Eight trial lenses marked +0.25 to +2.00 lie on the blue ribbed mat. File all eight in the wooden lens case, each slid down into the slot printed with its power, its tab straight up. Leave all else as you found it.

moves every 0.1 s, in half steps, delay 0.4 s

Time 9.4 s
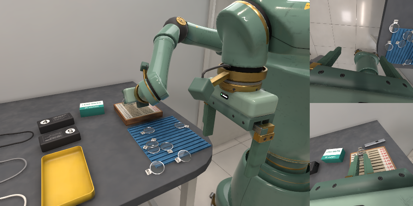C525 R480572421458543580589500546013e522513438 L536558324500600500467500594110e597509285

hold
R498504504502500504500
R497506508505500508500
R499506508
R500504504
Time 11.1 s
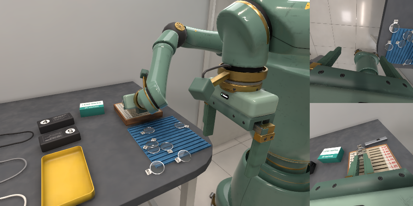C525 R479577422457540581589502546013e521517437 L536558324500600500467500594110e597509285

R502500502500500500500
R502500502500500500509
hold
hold
hold
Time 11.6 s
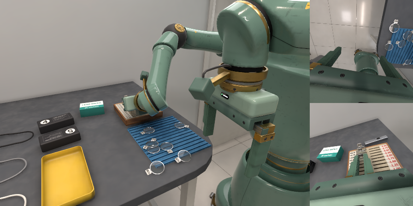C525 R479578422457539581589502546013e521519437 L536558324500600500467500594110e597509285

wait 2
R509488485496498496532 L502498496
R521476464487498493500 L505500492
R543472432473496484500e508474497 L509498483
R559478409458494475500 L510498477
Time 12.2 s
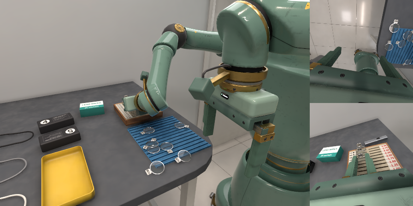C525 R479578422457539581589502546022e521519437 L536558324500600500467500594110e597509285

R568488396449494470500 L512498471
R570498390447492466500 L513500467
R571504388447492464500 L513500465
R573508388445492462500e492532497 L513500465
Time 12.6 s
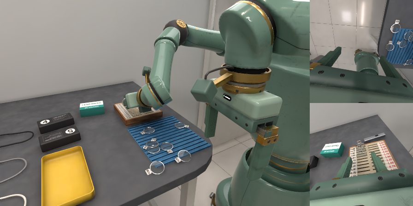C525 R483575415458550576588501548054e522515436 L537558322500600500467500594110e598509284

R573510388447492462500e492548495 L513498467
R573516388449490462500 L512498471
R573522386451490464500 L510498475
R572526392457492467500 L507500481
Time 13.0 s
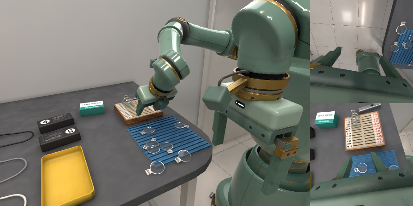C525 R498574392471582550585498552054e522514436 L539558315500600500467500594110e603510281

R559528409468496474500 L503500490
R545528432481496485500
R529526458489498493500 L502498502
R516520477
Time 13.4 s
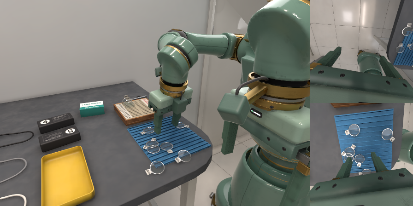C525 R514577368494599515581496559054e522524433 L541558309500600500467500594110e607512279

R507512491
R504506498
hold
hold
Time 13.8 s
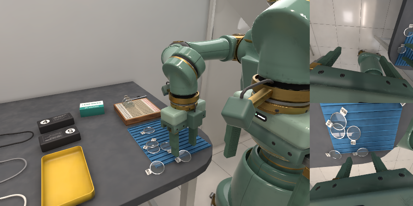C525 R524583353507600500578494562054e525533426 L542558307500600500467500594110e608512279

hold
hold
hold
L502498500
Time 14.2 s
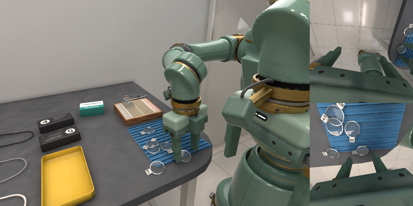C525 R525585352507600499578495562054e525534425 L542558307500600500467500594110e608512279

hold
L502496502
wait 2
R500510502500502502504
R502520502 L500500500
R502520502
R500514502
R500508502
